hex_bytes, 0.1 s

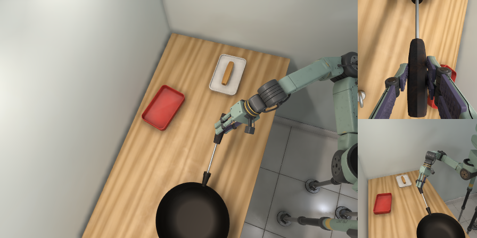R 27 957 296, -62 76 -21, -78 -62 6, 29. Base. Camera 1117, -14 93 34, 99 15 0

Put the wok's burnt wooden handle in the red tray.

7608848368287FE8A4FFF800800800
